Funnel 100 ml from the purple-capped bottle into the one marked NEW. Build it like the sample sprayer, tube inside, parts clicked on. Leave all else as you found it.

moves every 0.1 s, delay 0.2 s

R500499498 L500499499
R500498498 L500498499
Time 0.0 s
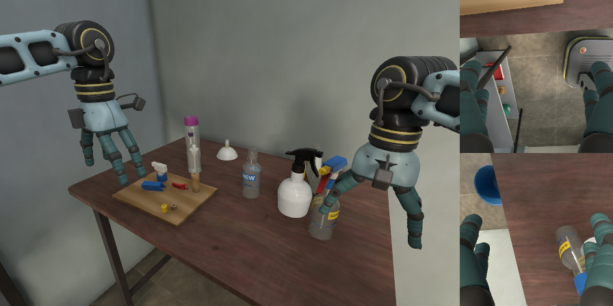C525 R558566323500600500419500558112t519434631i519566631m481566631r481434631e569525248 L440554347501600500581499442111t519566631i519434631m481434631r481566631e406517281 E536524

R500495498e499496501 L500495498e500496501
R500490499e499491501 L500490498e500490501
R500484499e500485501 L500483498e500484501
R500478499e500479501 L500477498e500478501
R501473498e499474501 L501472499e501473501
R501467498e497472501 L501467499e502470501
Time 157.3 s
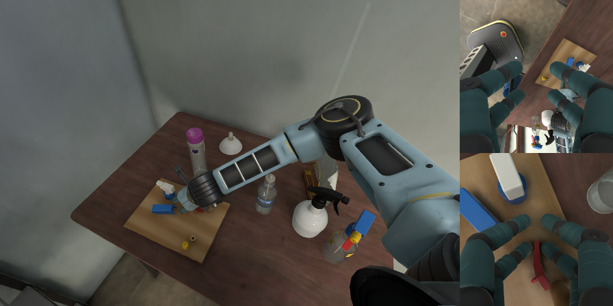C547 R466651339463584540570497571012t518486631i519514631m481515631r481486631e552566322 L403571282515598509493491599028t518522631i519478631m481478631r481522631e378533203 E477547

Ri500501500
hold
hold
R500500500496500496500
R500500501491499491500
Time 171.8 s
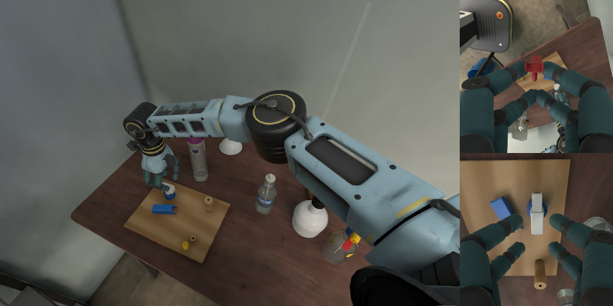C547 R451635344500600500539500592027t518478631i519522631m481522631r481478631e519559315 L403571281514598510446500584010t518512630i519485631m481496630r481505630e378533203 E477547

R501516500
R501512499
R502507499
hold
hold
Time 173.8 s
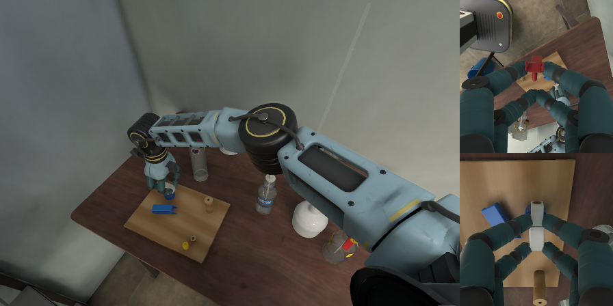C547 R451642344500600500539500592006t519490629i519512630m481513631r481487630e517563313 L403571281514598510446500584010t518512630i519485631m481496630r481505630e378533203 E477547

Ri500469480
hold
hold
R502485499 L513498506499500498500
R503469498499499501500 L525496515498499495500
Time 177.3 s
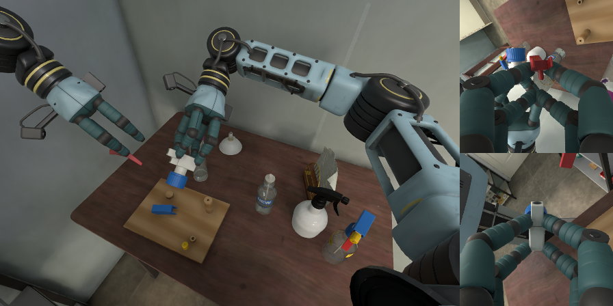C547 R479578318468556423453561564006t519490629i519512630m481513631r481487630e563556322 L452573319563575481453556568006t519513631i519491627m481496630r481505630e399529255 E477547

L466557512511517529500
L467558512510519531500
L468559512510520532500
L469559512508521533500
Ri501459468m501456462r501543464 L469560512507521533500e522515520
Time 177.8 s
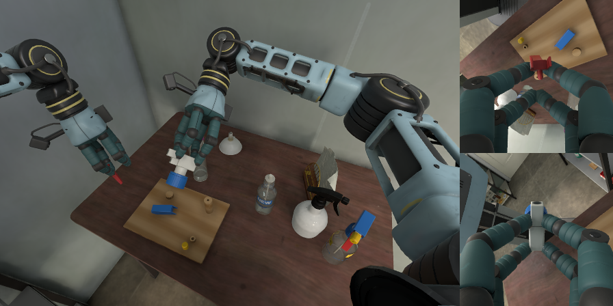C547 R479578317468556423453561564006t519490629i519512630m481513631r481487630e563556322 L437595325528595483455529584006t519513631i519491627m481496630r481505630e403531259 E477547

L470561512505521532500t499468480i501537472e521524520
L470561512504520531500e519533520
L470562512503519530500e518542519
L471562512502517528500e518550517
Re497500500 L473563511501515525500e519556514
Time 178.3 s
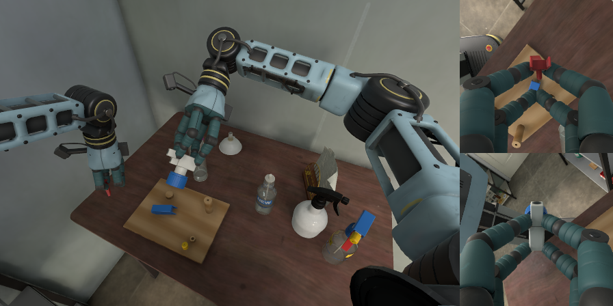C547 R479578317468556423453561564006t519490629i519512630m481513631r481487630e563556322 L423619330482598488473506596006t518513631i519490628m481496630r481505630e411538267 E477547

L475563509501513521500e520558511
L482557506501509515500
L490548502501506510500
L496531500501503505500
hold
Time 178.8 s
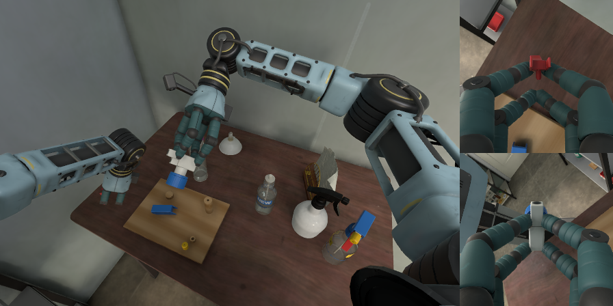C547 R479578317468556423453561564006t519490629i519512630m481513631r481487630e563556322 L413643335453588494489501599006t517512631i519490628m481496630r481505630e418558272 E477547

hold
hold
hold
hold
hold
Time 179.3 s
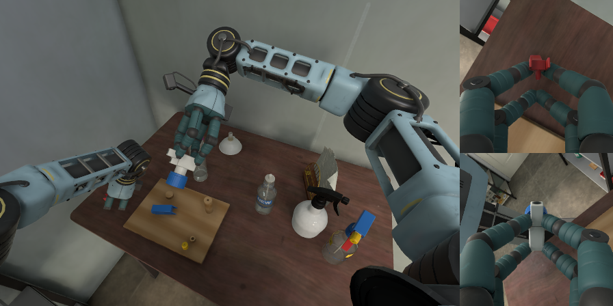C547 R479578317468556423453561564006t519490629i519512630m481513631r481487630e563556322 L412649335450587496491500600006t517512630i519490628m481496630r481505630e421564272 E477547

Rt499524486i501460467m501456461r501543463
Ri501460467m501456461r501543463 L499499498
Ri501460468m501456462r501543464 Lt501469479
hold
hold
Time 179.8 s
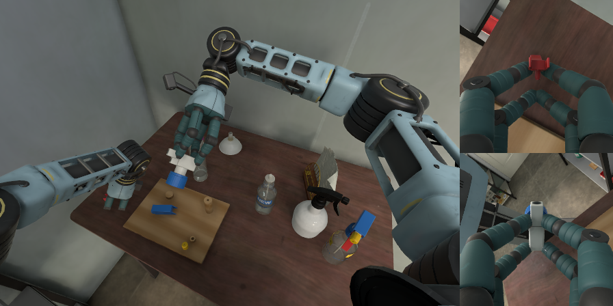C547 R479578317468555423453561564006t519490629i519511630m481513631r481487630e563556322 L412649335450587496491500600006t517512630i519489629m481496630r481505630e421564272 E477547

Rt499524487i501460468m501456462r501543463 L500504499t501472483i500538473m500537468r500463468
L501508500t501478488i500532480m500531476r500469477
L502510500500500497500t500482491i500527486m500526483r500475483
Ri501460468m501456462r501543463 L504508500501500494500t500485493i500523488m500522486r500478486
Ri501460468m501456462r501543463 L504504499501500489500t500487495i500520491m500519489r500481489
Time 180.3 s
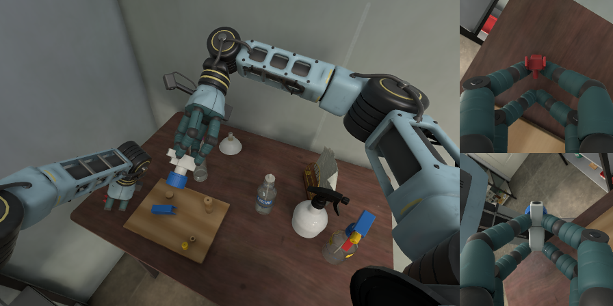C547 R479578317468556423453561564006t519489629i519511630m481513631r481487630e563556322 L412651335450587496491500600006t519511629i519488630m481496630r481505630e421565272 E477547

Ri501460468m501456462r501543463 L506502499502500485500t500489496i500518492m500517490r500483491
Ri501460468m501456462r501543463 L506500499502500481500t500490496i500517493m500516491r500484492
Ri501460468m501456462r501543463 L507499499502500479500i501516493m500515492r500485492
Ri501460468m501456462r501543463 L506499499502500478500t500491496i501515494m500514493r500486493
Ri501460468m501456461r501543463 L506500500502500478500i501514494m500513493r500487493
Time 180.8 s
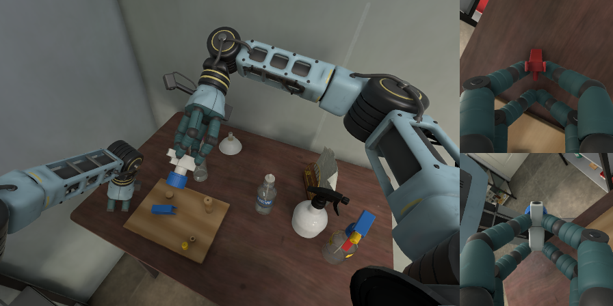C547 R479578317468555423453561564006t519489629i519511630m481513631r481487630e563556322 L414653335466594497491500600008t519511630i519487630m481495630r481506630e418565271 E477547

Ri501460468m501456461r501543463 L506501499502500478500i501514494
Ri501460468m501456462r501543463 L505501499503500478500t500492497
Ri501460468m501456462r501543463 L504501499503500478500i501514495r500488494
Ri501460468m501456462r501543463 L503501500503500479500i501514495m500512494
Ri501460468m501456461r501543463 L503502499502500479500i501514495
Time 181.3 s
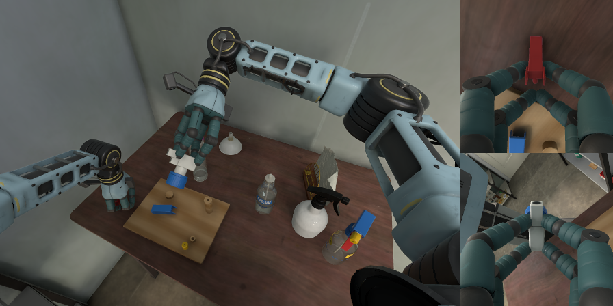C547 R479578318468555423453561564006t519489629i519511630m481513631r481487630e563556322 L418653336495600500491500600008t519511630i519487630m481495630r481506630e410566267 E477547

Ri502460468m501456461r501543463 L503502499502500480500i501514494
Ri502460468m501456461r501543462 L503502498502500482500
Ri502460468m501456461r501543462 L502502499502500484500
Ri502460468m501456461r501543462 L501502498502500487500
Ri502460468m501456461r501543462 L501502499501500489500t500496499i500507497m500511495r500489495
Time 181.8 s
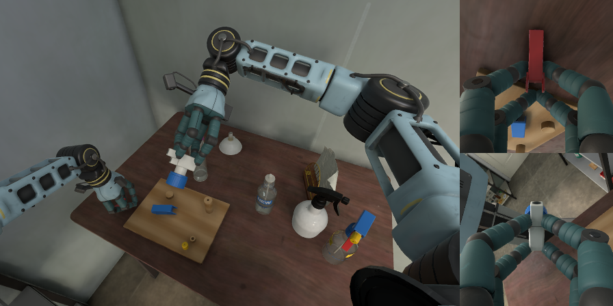C547 R479578317468556423453561564006t519489629i519511630m481513631r481487630e563556322 L419654336522598502491500600008t519511630i519487631m481495630r481506630e406571263 E477547

Ri502460468m501456461r501543462 L501500499501500493500i500505498
Ri502460468m501456461r501543462 L501500498t500501503i500498503m500501501r500498501
Ri502460468m501456461r501543462 L501499498t500500502
Ri502460468m501456461r501543462 Lt500498501i500500502
Ri502460468m501456461r501543462 Lt500497500i500503501
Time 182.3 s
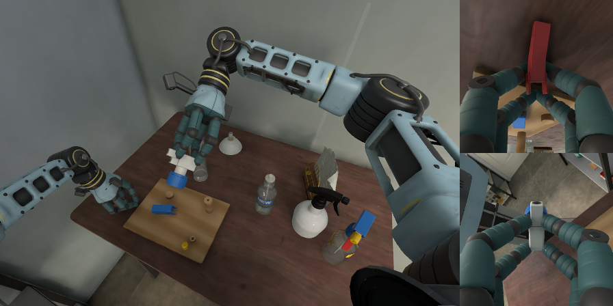C547 R479578317468556423453561564006t519489629i519511630m481513631r481487630e563556322 L420655336534594503491500600000t519507630i519493630m481494631r481507631e407574263 E477547

Ri502460468m501456461r502543462 Lt500499500i500501500m500504499r500497499
Ri502460468m501456461r502543462 Lt500496498i500506497m500510496r500491496
Rt498523488i502460469m502456461r502543463 Lt500495497i500508496m500511495r500489495
Ri502460469m502456461r502543463 L501499498t500496498i500506497m500509496r500491496
Ri502460469m502456461r502543463 Lm500509496r500491496
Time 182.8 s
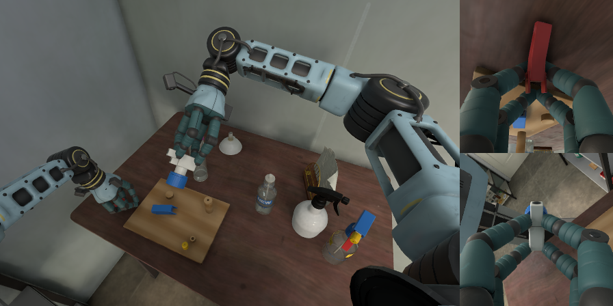C547 R479578317468556423453561564006t519489629i519511630m481513631r481487630e563556322 L420655336534594503491500600000t519506631i519493631m481494632r481506632e407574263 E477547

Rt499524487i502461469m502456461r502543462
Ri502461469m502456461r502543462 L501499498
Ri502461469m502456461r502543462
Ri502461469m502456461r502543462
Ri502461469m502456461r502543462
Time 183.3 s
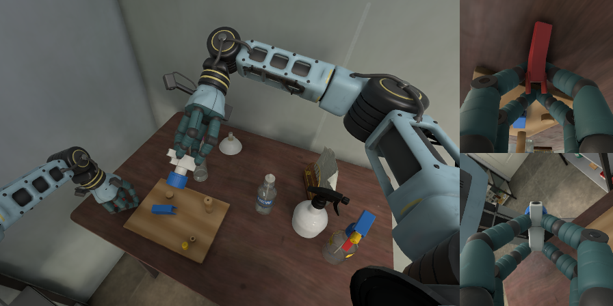C547 R479578317468556423453561564006t518489630i519511630m481513631r481487630e563556322 L420655336534594503491500600000t519506630i519493631m481494632r481506632e407574263 E477547

Ri502461469m502456461r502543462 Lt500498499i500503499m500505498r500495498
Ri502461469m502456461r502543462 Lt500501500i500501500m500499500r500499500
Ri502461469m502456461r502543462 Lt500502500i500498500m500498500r500502500
Ri502461469m502456460r502543462 Lt500504500i500496500m500496500r500504500
Ri502461469m502456460r502543462 Lt500510500i500489500m500489499r500512499
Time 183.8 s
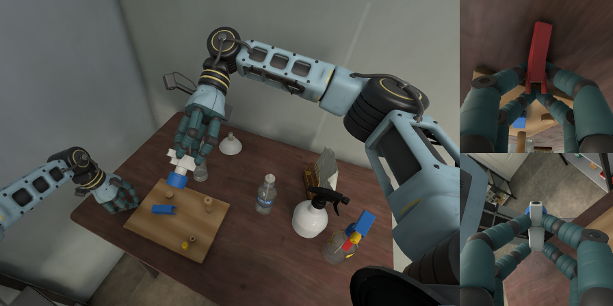C547 R479578317468556423453561564006t518489630i519511630m481513631r481487630e563556322 L420655336534594503491500600000t519507631i519493631m481493632r481507632e407574263 E477547

Ri502461470m502456461r502543462 Lt500512500i500488500m500486499r500514499
Ri502461470m502456461r502543462 Lt500510500m500489499r500511499
Ri502461470m502456461r502543462
Ri502461470m502456461r502543462 Lm500498500r500502500
Ri502461470m502456461r502543462
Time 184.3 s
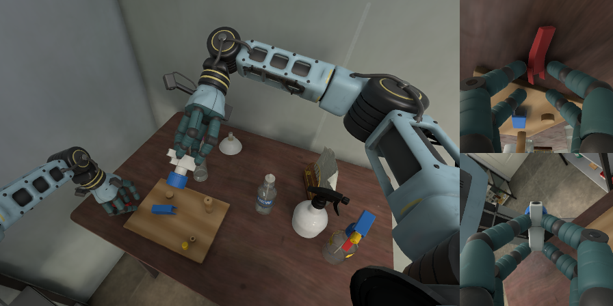C547 R479578317468556423453561564006t518489630i519511630m481513630r481487630e563556322 L420655336534594503491500600022t519520631i519481631m481480631r481520631e407574263 E477547

Ri502461470m502456461r502543462
Ri502461470m502456461r502543462
Ri502461469m502456460r502543461
Ri502461469m502456460r502543461
Rt499524488i502461470m502456461r502543462
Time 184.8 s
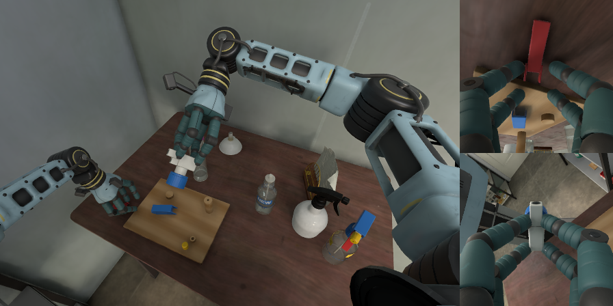C547 R479578317468556423453561564006t518489630i519511630m481513630r481487630e563556322 L420655336534594503491500600025t519521631i519479631m481479631r481521631e407574263 E477547

Ri502461470m502456461r502543462
Ri502461470m502456461r502543462 L500498498500501499500
Ri502461469m502456460r502543461 L498496496500509496500
Ri502461469m502456460r502543461 L496494493500516493500
Ri502461469m502456460r502543461 L496494493500516494500
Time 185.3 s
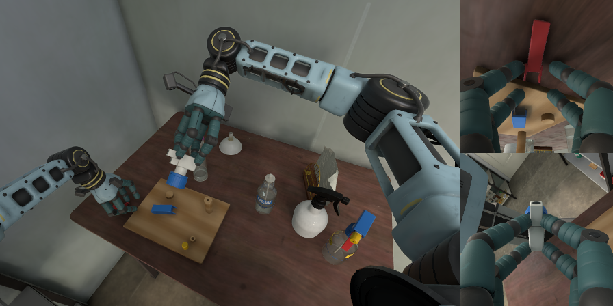C547 R479578317468556423453561564006t518489630i519511630m481513630r481487630e563556322 L420655336534594503492500600025t519521631i519479631m481479631r481521631e407574263 E477547

Rt499524487i502461469m502456460r502544461 L498496494500510496500
Ri502461469m502456460r502544461
Ri502461469m502456460r502544461
Ri502461469m502456460r502544461
Ri502461469m502456460r502544461
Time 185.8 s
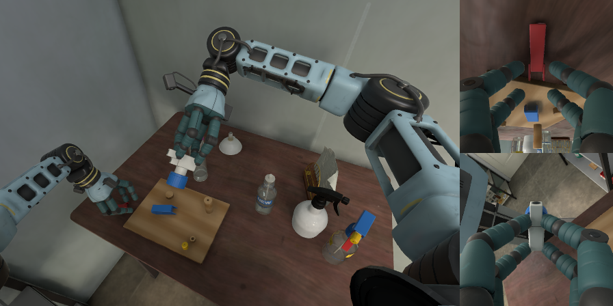C547 R479578317468556423453561564006t519489630i519511630m481513630r481487630e563556322 L419653335540592497507500600025t519521631i519479631m481479631r481521631e412576265 E477547

Ri502461469m502456460r502544461
Ri502461469m502456460r502544461
Ri502461469m502456460r502544461
Ri502461470m502456460r502544461 L501498497
Ri502461470m502456460r502544461
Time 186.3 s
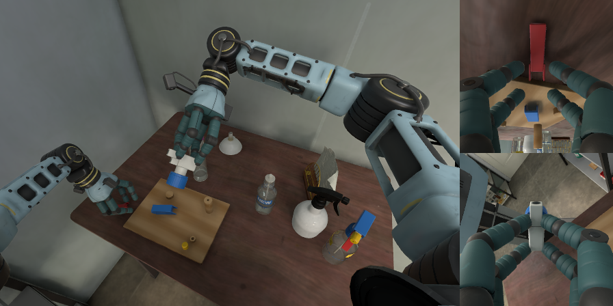C547 R479578317468556423453561564006t519489630i519511630m481513630r481487630e563556322 L419653335540592497507500600025t519521631i519479631m481479631r481521631e412576265 E477547

Ri502461470m502456460r502544461
Ri502461470m502456460r502544461 L500499497
Ri502461470m502456460r502544461
Ri502461470m502456460r502544461
Ri502461470m502456460r502544461
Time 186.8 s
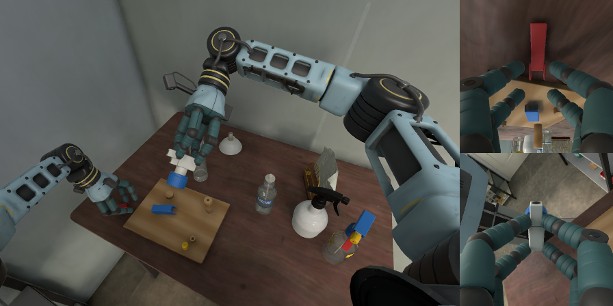C547 R479578317468556423453561564006t519489630i519511630m481513630r481487630e563556322 L419653334540592497507500600025t519521631i519479631m481479631r481521631e411576265 E477547

Ri502461470m502456460r502544461 L500499498
Ri502461470m502456460r502544461 L499499498t500496501i500504501m500506500r500495500
Ri502461470m502456460r502544461
Ri502461470m502456460r502544461 Lt500495500i500505500m500506500r500495500
Ri502461470m502456460r502544461 Lt500494500i500506500m500506500r500495500
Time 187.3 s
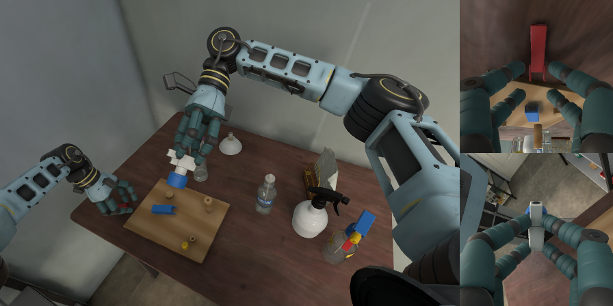C547 R479578317468556423453561564006t519489630i519511630m481513630r481487630e563556322 L419653335540592497507500600022t519519631i519481631m481481631r481519631e412576265 E477547

Ri502461470m502456460r502544461 Lt500494500i500506500m500506500r500495500
Ri502461470m502456460r502544461 Lt500499500i500501500m500506500r500495500
Ri502461470m502456460r502544461 L501499498m500506500r500495500
Ri502461470m502456460r502544461 Lm500506500r500495500
Ri502461470m502456460r502544461 Lt500500499m500505500r500495500
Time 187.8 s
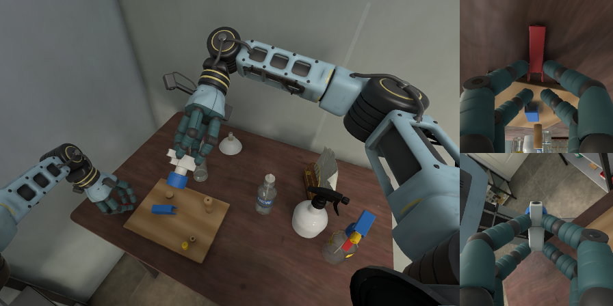C547 R479578317468556423453561564006t519489630i519511630m481513630r481487630e563556322 L419653335540592497507500600015t519515632i519484632m481490631r481512631e412576265 E477547

Ri502461470m502456460r502544461 Lr500495500
Ri502461470m502456460r502544461 Lt500492498i500512496m500509496r500491496
Ri502461470m502456460r502544461 Lt500480491i500530484m500527482r500474483
Ri502461470m502456460r502544461 Lt500470482i500543469m500539466r500462467
Ri502461470m502456460r502544461 Lt500468479i500545463m500541461r500460463
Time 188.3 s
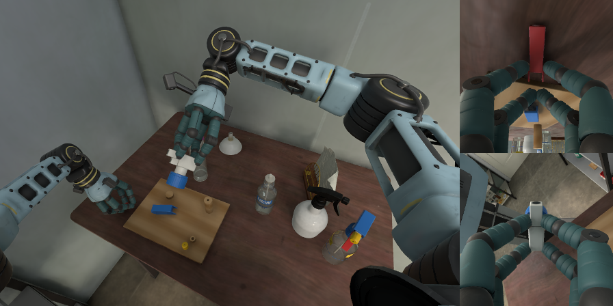C547 R479578317468556423453561564006t519489630i519511630m481513630r481487630e563556322 L419653335540592497507500600013t519514631i519485632m481495631r481507631e413576266 E477547

Ri502461471m502456460r502544461 Lt500470481
Ri502461471m502456460r502544461 Li500544464r500461464
Ri502461471m502456460r502544461 Li500537471
Ri502461470m502456460r502544461 Lt500470480i500533476
Ri502461470m502456460r502544461
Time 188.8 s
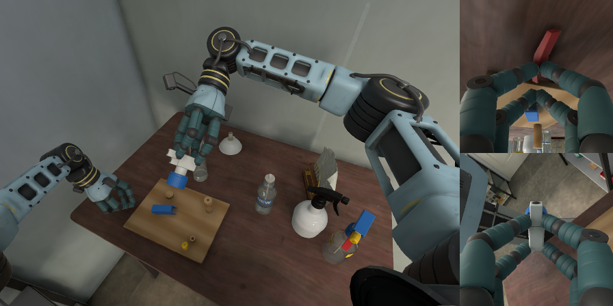C547 R479578318468556423453561564006t519489630i519511630m481513630r481487630e563556322 L418653335540592497507500600000t519511630i519495626m481496630r481505630e412576266 E477547

Ri502461470m502456460r502544461
Ri502461470m502456460r502544461 L501500497501500499500
Ri502461471m502456460r502544461 L500501496504500498500
Rt499523488i502461471m502456460r502544461 L499500495507500496500
Ri502461471m502456460r502544461 L498500493512500493500
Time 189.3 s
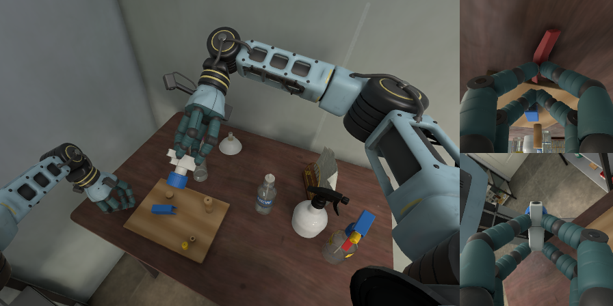C547 R479578318468556423453561564006t519489630i519511630m481513630r481487630e563556322 L418653335540592498507499600000t519511630i519495627m481496630r481505630e412576266 E477547

Ri502461471m502456460r502544461 L498501492516500491500
Ri502461471m502456460r502544461 L498501491519500490500
Ri502461471m502456460r502544461 L497501492519500490500
Ri502461471m502456460r502544461 L498501492517500490500i500532477
Ri502461470m502456459r502544460 L498501494514500492500t500476486i500525484m500533474r500468476
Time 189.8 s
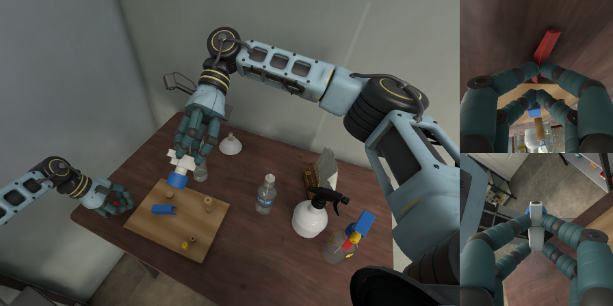C547 R479578318468555423453561564006t519489630i519511630m481513630r481487630e563556322 L418653333548587514506481598000t518511630i519495627m481496630r481505630e399576256 E477547

Ri502461470m502456459r502544460 L499500495t500491496i500509495m500513493r500488493
Ri502461471m502456460r502544461 L500500497505500497500t500501500i500499500m500499500r500501500
Ri502461471m502456460r502544461 Lt500503500i500497500m500497500r500503500
Ri502461471m502456460r502544461 Lt500505500i500495500m500495500r500504500
Ri502461471m502456460r502544461 Lt500511501i500486503m500486500r500512500
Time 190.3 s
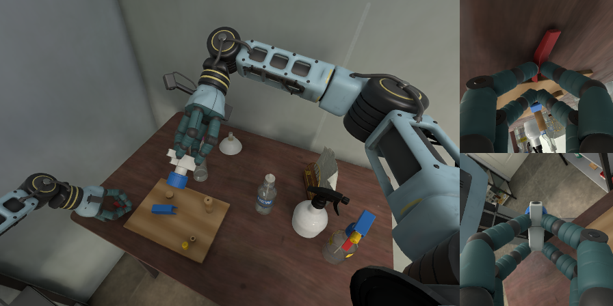C547 R479578318468556423453561564006t519489630i519511630m481513630r481487630e563556322 L417653332555579527504466594002t518512630i519493627m481494631r481507630e392579247 E477547

Ri502461470m502456459r502544460 Lt500513501i500483504m500486500r500512501
Ri502461470m502456459r502544460 Lt500507501i500490503
Ri502461471m502456460r502544461 Lt500500501r500505500
Ri502461471m502456460r502544461 Lt500497500i500495502r500503500
Ri502461471m502456460r502544461 Li500494502
